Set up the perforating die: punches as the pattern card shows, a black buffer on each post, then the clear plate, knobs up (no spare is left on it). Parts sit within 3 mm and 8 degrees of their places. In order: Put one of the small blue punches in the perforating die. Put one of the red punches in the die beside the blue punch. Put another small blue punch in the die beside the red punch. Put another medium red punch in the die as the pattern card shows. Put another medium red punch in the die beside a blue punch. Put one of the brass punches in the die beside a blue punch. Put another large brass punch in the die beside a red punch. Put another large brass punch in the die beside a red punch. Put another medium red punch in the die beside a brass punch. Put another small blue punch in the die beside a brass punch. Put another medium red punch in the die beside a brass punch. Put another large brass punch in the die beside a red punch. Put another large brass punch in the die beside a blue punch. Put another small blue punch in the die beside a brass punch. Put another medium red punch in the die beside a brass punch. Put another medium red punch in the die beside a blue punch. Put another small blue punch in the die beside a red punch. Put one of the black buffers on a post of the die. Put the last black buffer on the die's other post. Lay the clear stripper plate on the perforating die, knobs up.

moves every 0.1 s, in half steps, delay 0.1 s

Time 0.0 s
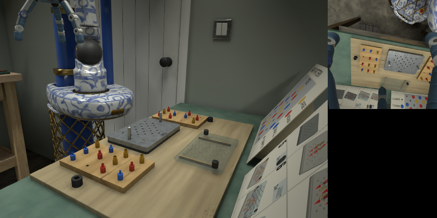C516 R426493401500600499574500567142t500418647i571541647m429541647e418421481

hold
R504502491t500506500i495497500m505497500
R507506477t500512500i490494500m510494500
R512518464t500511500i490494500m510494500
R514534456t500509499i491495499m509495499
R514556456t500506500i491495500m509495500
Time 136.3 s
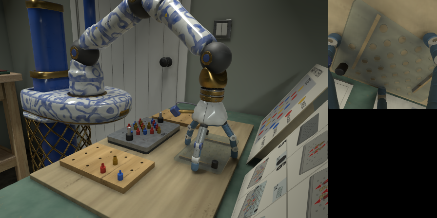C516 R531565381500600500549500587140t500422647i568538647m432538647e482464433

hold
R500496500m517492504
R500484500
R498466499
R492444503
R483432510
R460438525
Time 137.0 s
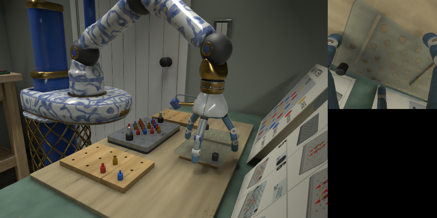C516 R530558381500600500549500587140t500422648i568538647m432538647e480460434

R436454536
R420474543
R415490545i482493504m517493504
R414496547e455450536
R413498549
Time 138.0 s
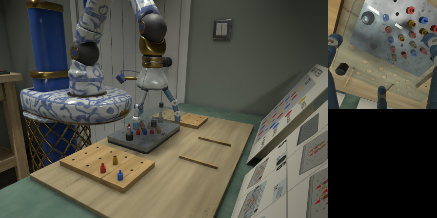C516 R491548403501600499549500587140t500423648i568539647m432538647e454431451

R472514515
R489508506
hold
hold
R500500500
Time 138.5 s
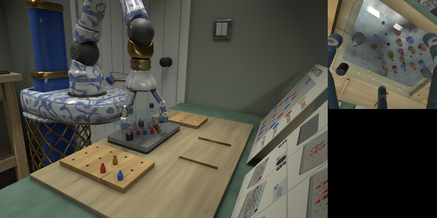C516 R484550406500600500549500587140t500423648i568539647m433538647e450429452

R500502500502500501500
R500504500
R501508498502498501500i481493504m517494504
R498510499
R498510499
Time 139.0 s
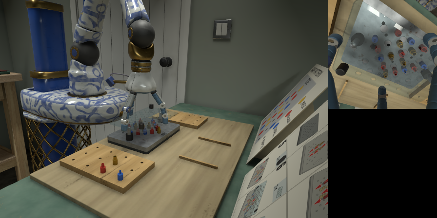C516 R484552406499600501548499588140t500423648i568539647m432538647e452430451

R500510500
R500510500
R500510500
R500510500
R500510500
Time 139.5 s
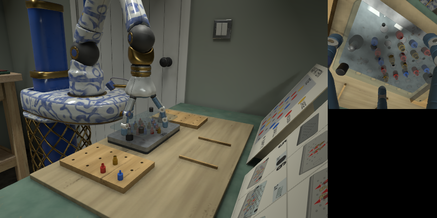C516 R483555406499600501548500588140t500423648i568539647m432539647e453431450

R500510500
R500510500t500508502i484494504m515495504
R500506500t500503501i493498502m506498502
Rt500499500i501500500m499500500
Ri501500500m499500500
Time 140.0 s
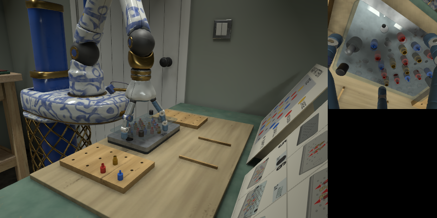C516 R483558406499600501548500588141t500423648i569540647m432539647e455432449

Rt500498500i501501500m499501500
Rt500498500i501501500m499501500
Rt500495499i503502499m497502499
Rt500494497i505503498m495503497
Rt500495497i504502498
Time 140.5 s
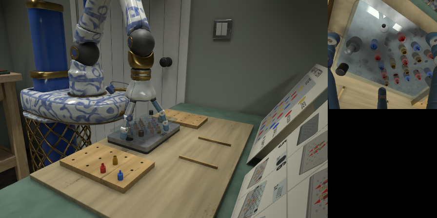C516 R484558406499600501548499588142t500418647i572541646m428541646e455432449

Rt500497498
hold
hold
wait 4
R500482500
R500460500
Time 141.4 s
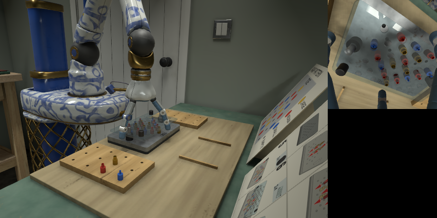C516 R483557406499600501548499588142t500413644i575543644m425543644e455432449

R500434500
R500418500
R500410500
R500414500
R501434498
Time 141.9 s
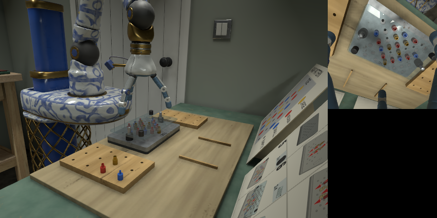C516 R483537406500600501548499588142t500413644i575543644m425543644e444426456

R501452498
R501474498
hold
R500500500
hold
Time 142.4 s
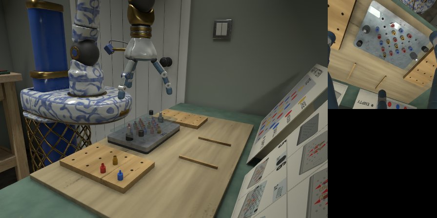C516 R483529406500600501548499588142t500413644i575543644m425543644e439424459

hold
hold
hold
hold
hold
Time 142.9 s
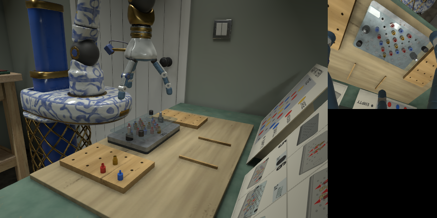C516 R484529406499600501548499588142t500413644i575543644m425543644e439424459

hold
hold
hold
hold
hold
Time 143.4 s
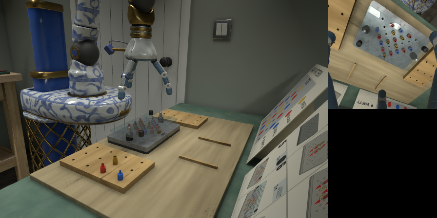C516 R484529406499600501548499588142t500413644i575543644m425543644e439424459

done
